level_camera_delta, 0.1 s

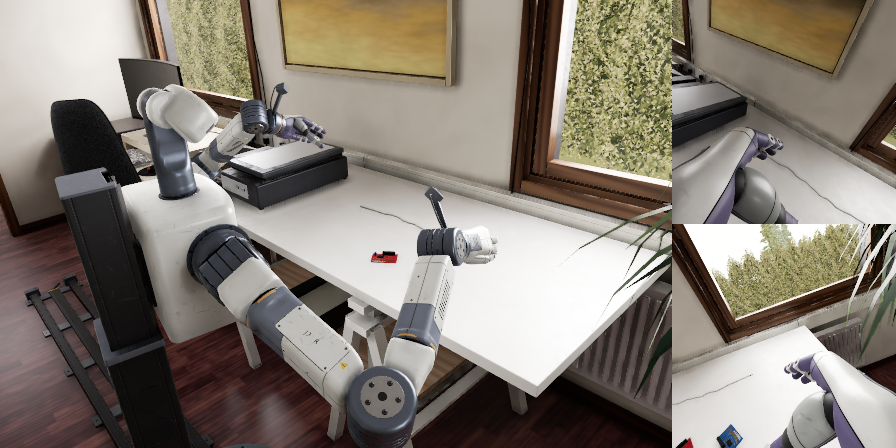R 233 529 991, -12 57 81, 98 -5 19, 96, tips 15 -12 123, 21 106 124, 4 106 125, -13 107 122, -28 104 102. L -74 395 1444, 80 60 1, -1 4 -100, 96, tips 15 12 123, 21 -106 124, 4 -106 125, -13 -107 122, -28 -104 102. Base. Camera 1526, -3 42 91, 100 7 0

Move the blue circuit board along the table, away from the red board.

R503502497500500500500 L503499497500500500500 B500500494
